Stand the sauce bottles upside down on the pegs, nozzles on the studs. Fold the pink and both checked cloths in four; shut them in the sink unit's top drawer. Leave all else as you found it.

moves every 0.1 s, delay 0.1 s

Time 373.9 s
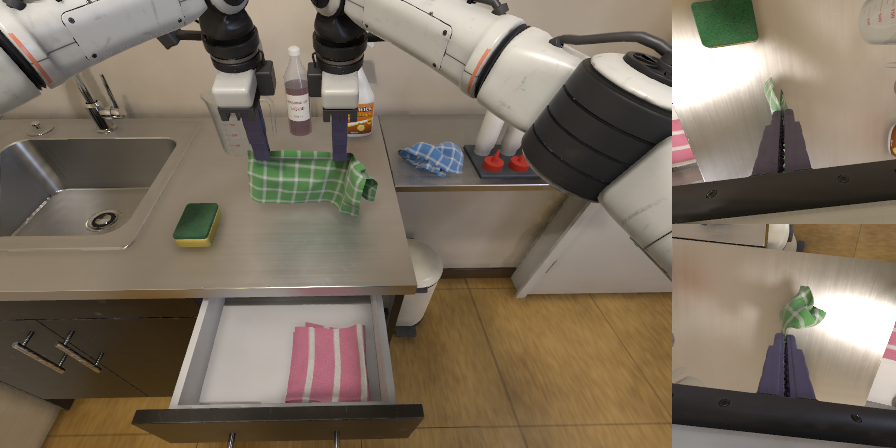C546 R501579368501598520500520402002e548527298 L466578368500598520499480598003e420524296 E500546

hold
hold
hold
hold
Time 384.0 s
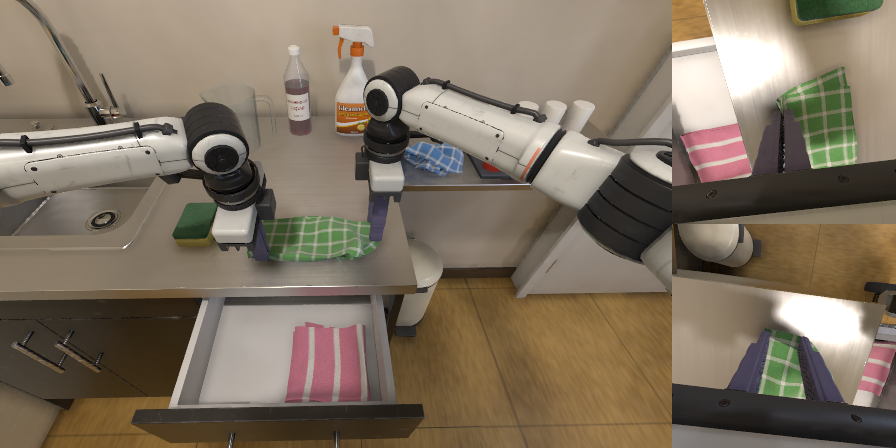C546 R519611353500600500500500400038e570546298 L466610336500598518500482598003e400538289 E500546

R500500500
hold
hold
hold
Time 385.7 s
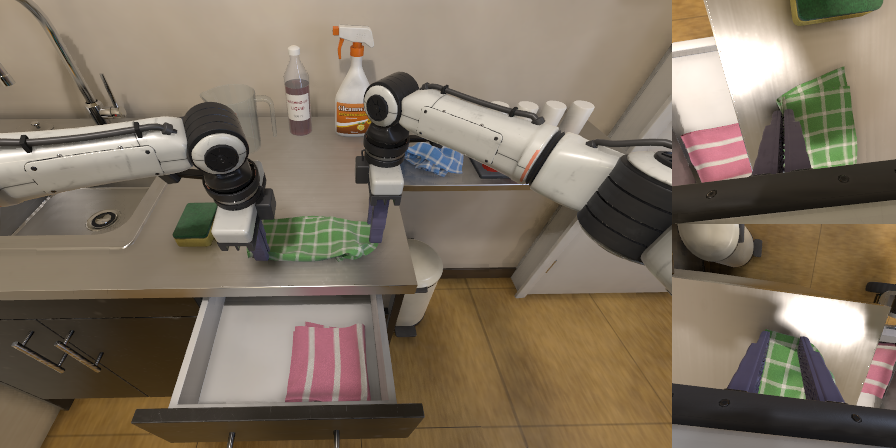C546 R519613353500600500500500400038e570546298 L466610336500598518500482598003e400538289 E500546

hold
R500505500500500500497
hold
hold
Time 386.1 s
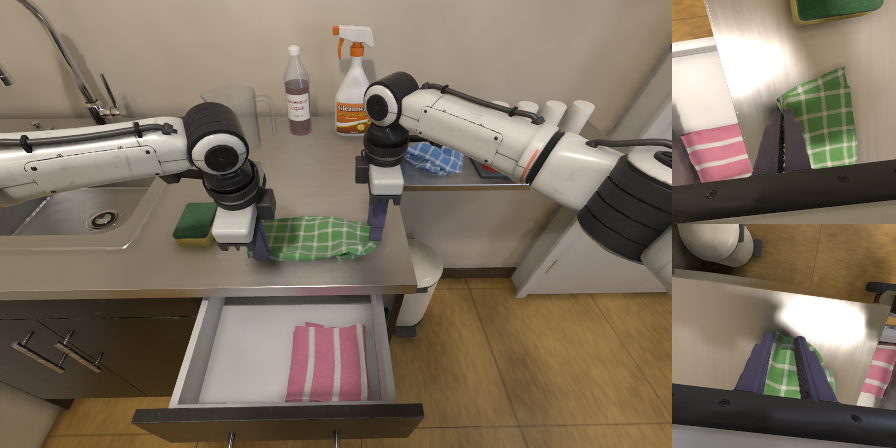C546 R519613353500600500500500400030e570546298 L466610336500598518500482598003e400538289 E500546

R500505500500500500496
hold
hold
hold
hold
hold
hold
hold
R500504500
hold
R500505500
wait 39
R500504500499500500493
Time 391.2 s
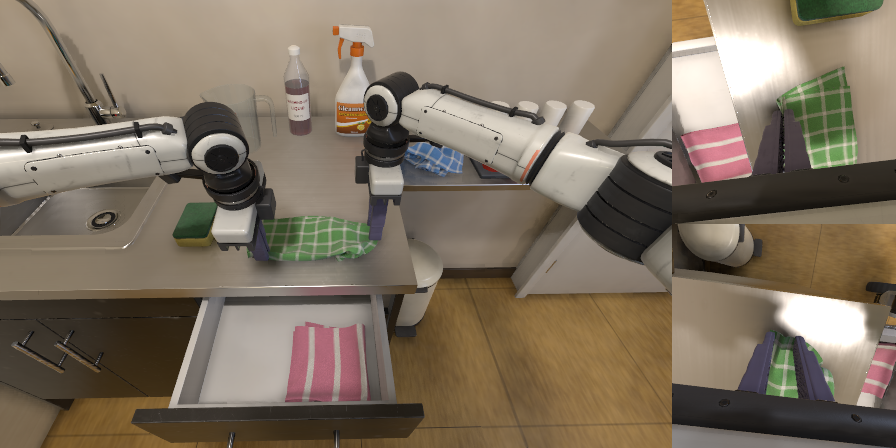C546 R519613353500600500500500400026e570546298 L466610336500598518500482598003e400538289 E500546

hold
R500505500
R501505500500501500504
R501505499
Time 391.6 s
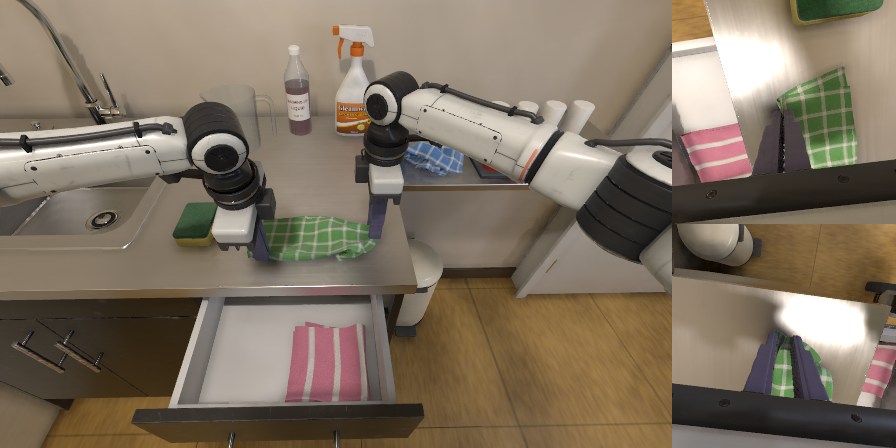C546 R519613353500600500500500400019e570546298 L466610336500598518500482598003e400538289 E500546

R501505499500500500500
R501505499500500500494
hold
hold
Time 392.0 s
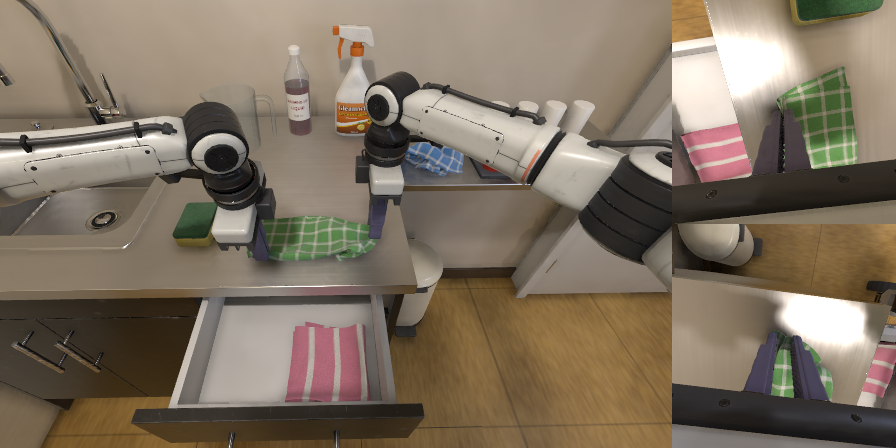C546 R519613353499600501500501400019e571546298 L466610336500598518500482598003e400538289 E500546

hold
hold
hold
R501505500499500499495
hold
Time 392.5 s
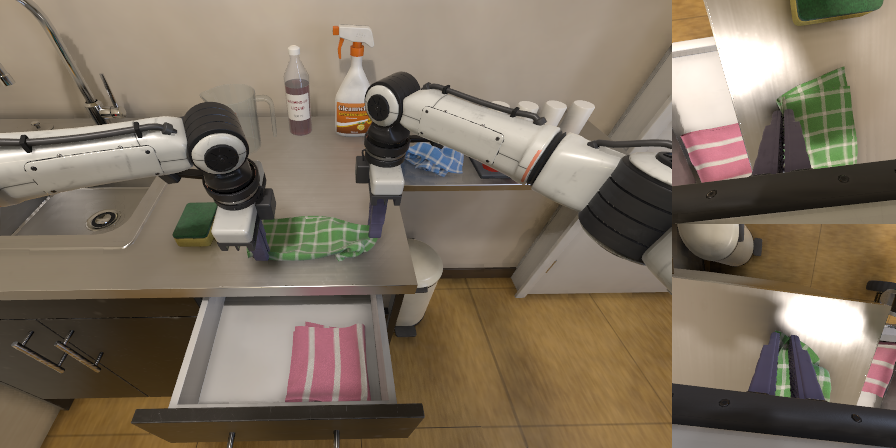C546 R519613353500600500500500400007e570546298 L466610336500598518500482598003e400538289 E500546

R500505500500500500497
hold
hold
hold
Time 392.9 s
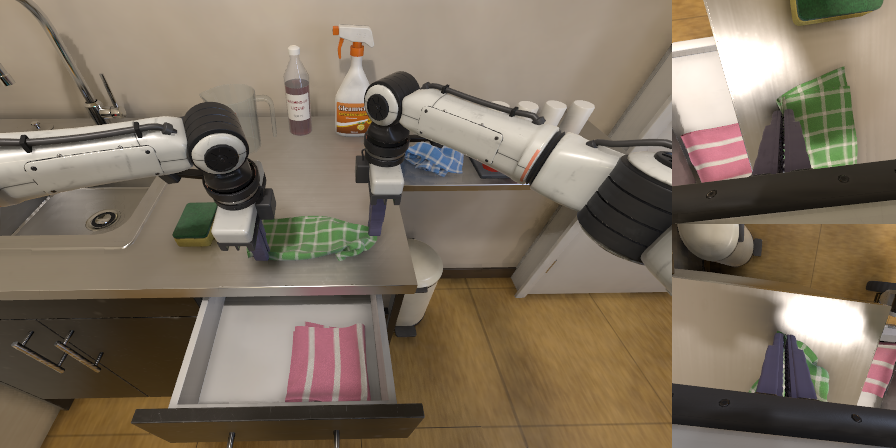C546 R519613353499600500500500400004e570546298 L466610336500598518500482598003e400538289 E500546

R501505499499500500497
hold
hold
R500504499500500499500
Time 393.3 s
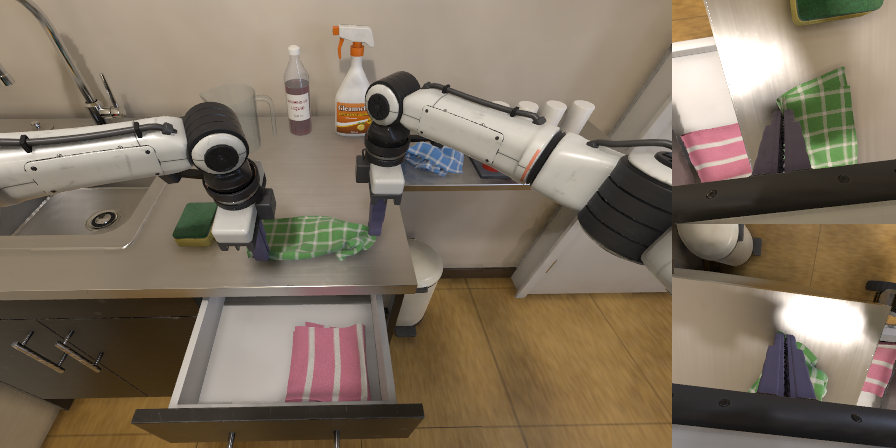C546 R519613353499600500500500400002e570546298 L466610336500598518500482598003e400538289 E500546

hold
R501504500500500500504
hold
hold
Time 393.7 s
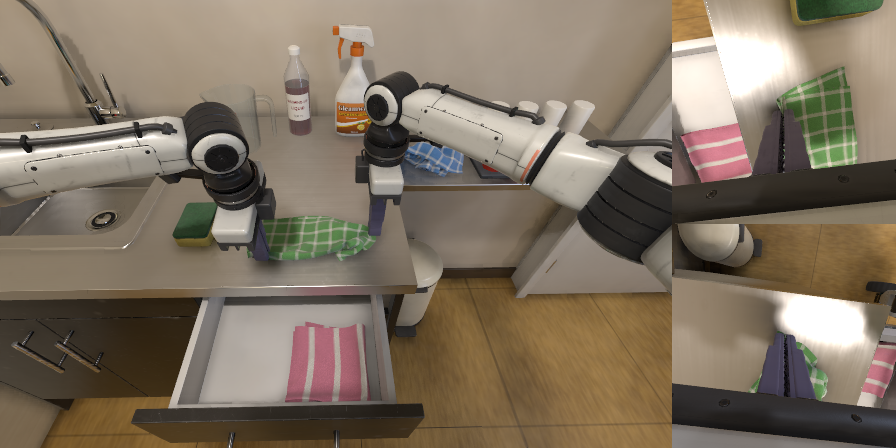C546 R519613353499600500500500400002e571546298 L466610336500598518500482598003e400538289 E500546

hold
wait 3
R500502498499500499500 L500500500
R500500497 L500499500499500500500
R500495496498500500500 L500498499498500500500
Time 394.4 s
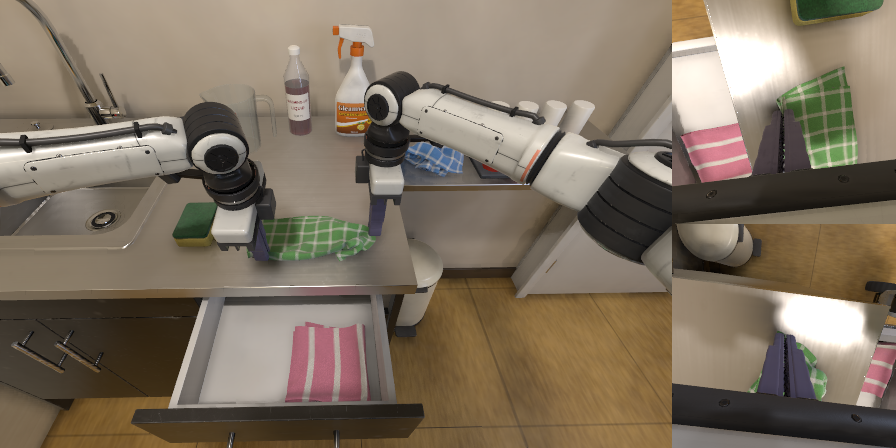C546 R519613353500600500500500400003e570546298 L466610336500599517500483599003e400538289 E500546

R500489494497500500500 L501496498497500500500
R499484492497500500500 L501495497497500500500
R498481490497500500500 L500494497496500500500
R499480490496500500500 L500494496495500500500
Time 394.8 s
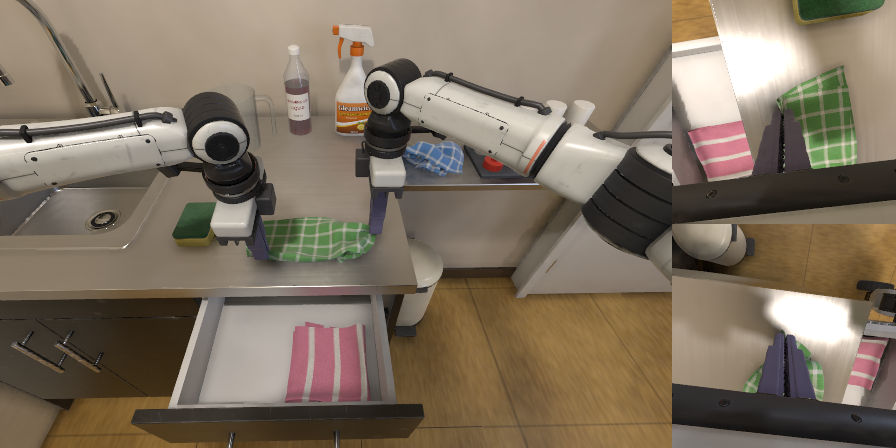C546 R518606349500600496500496400003e571543298 L466608335500599512500488599003e401537290 E500546

R499479490495500499500 L500494496495500500500
R498479489495500499500 L500494496495500500500
R498479489496500500500 L500493496495500500500
R498479490496500500500 L501491497496500500500
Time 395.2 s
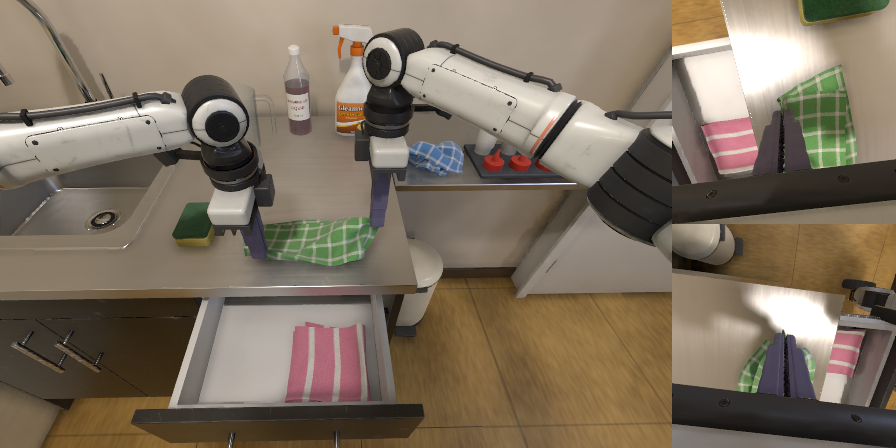C546 R518597344500599489500489401003e570540299 L466605333500600505500495600003e402536290 E500546

R499478491496500500500 L500490497496500500500
R498478490495500500500e496487501 L500489497497500500500
R498478490496500500500 L500487497
R498478490496500500500e498480500 L500485497499500500500
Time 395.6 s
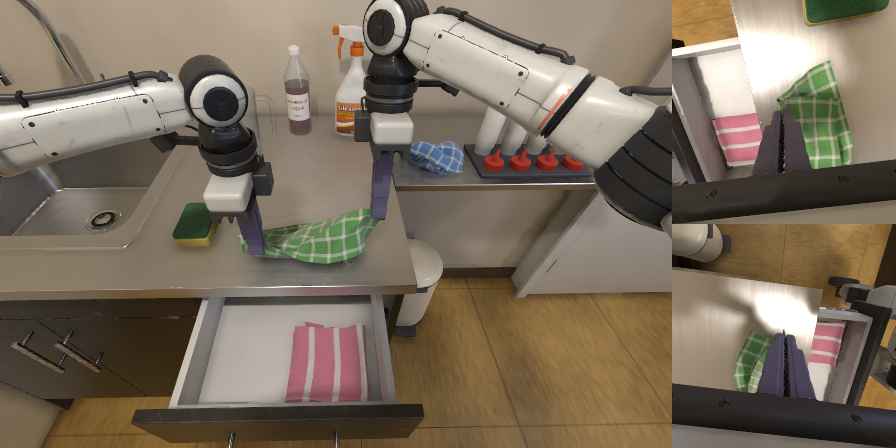C546 R517586340500598483500483402003e569535299 L466599331500600500500500600003e403534291 E500546

R498478490495499500500e495477500 L499483497
R499478491495500500500e494479500 L500482498
R499478492496500500500e497482498 L500483498
R498478492496500500500e494479498 L500483498
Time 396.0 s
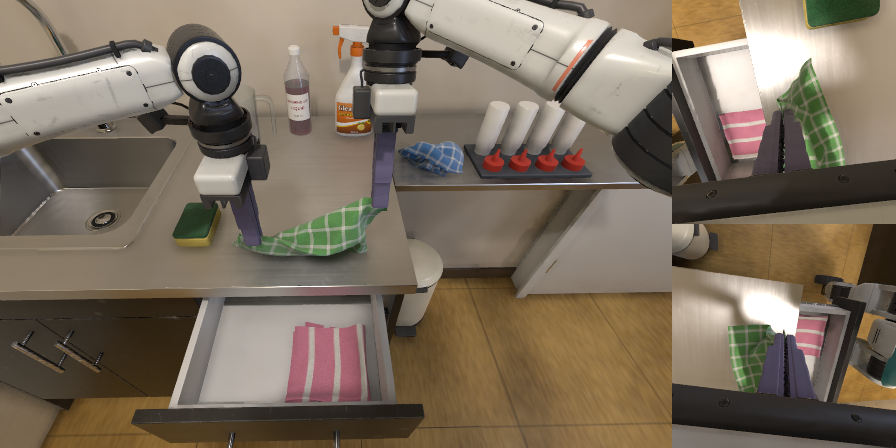C546 R516576336500597476500476403003e567525299 L466591330500600500500500600003e403531291 E500546

R498478491496500500500e495480497 L500483497
R498478490496500500500e494482498 L500483497
R498478491496500500500e493482497 L500483498
R498478491496500500500e492482497 L500483498
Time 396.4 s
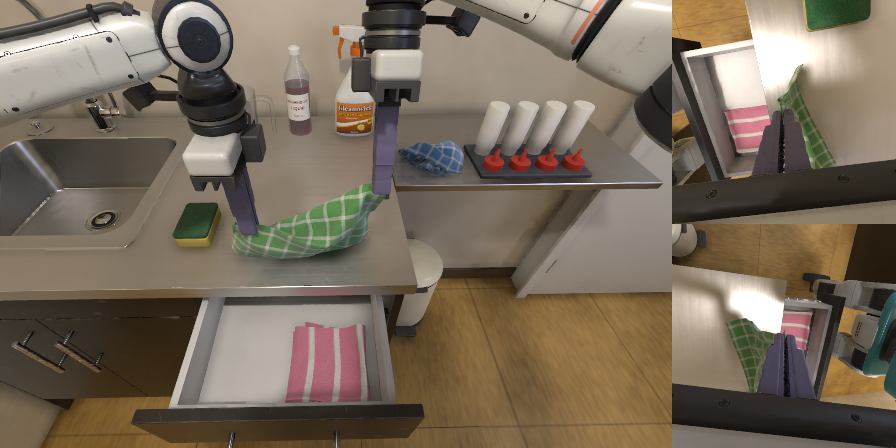C546 R515568332500596471500471404003e565517297 L466585329500600500500500600003e403527290 E500546

R498479492496500500500e492484496 L500484498
R498483493497500500500e493487497 L500486498
R499486494497500500500e494490497 L500490498
R500490496e495492499 L500493499
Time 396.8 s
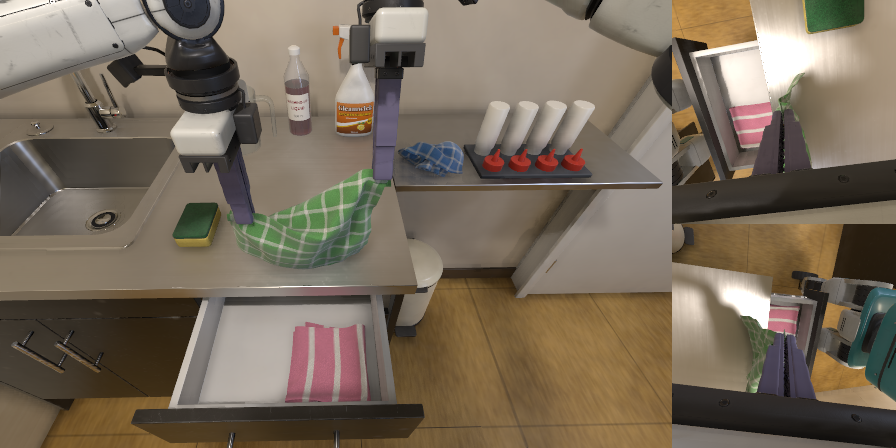C546 R515560329500594466500466406003e562511296 L466579328500600500500500600003e403524290 E500546

R500494498499500500500e498494498 L500495499
hold
L500500500
hold
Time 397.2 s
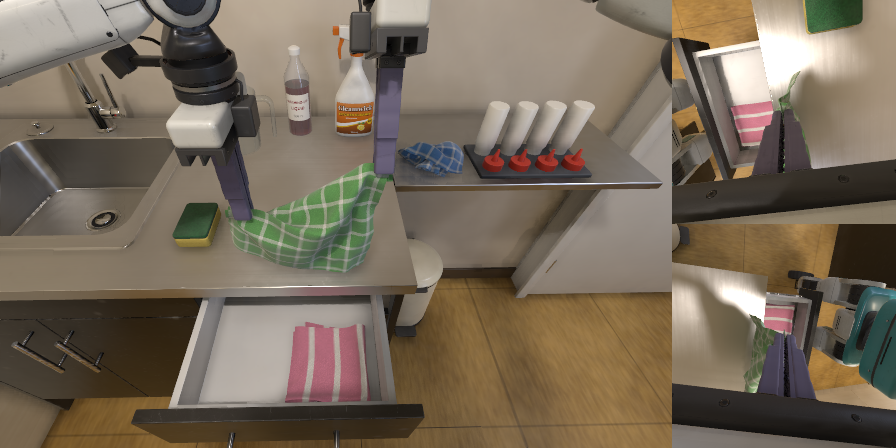C546 R515558329500594466500466406003e562509295 L466577328500600500500500600003e403524290 E500546

hold
hold
hold
hold
